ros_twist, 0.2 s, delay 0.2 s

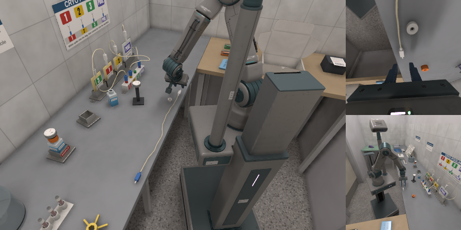R 321 249 64, 53 -24 -81, 42 91 0, 32. Base. Camera -594 397 711, 72 -9 -69, -10 -99 3

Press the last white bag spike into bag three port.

twist: {linear: {x: 0.000, y: 0.002, z: -0.016}, angular: {x: 0.00, y: 0.01, z: -0.01}}
gripper: {position: 0.032}
cmd_vel: {linear: {x: 0.000, y: 0.000}, angular: {z: 0.00}}
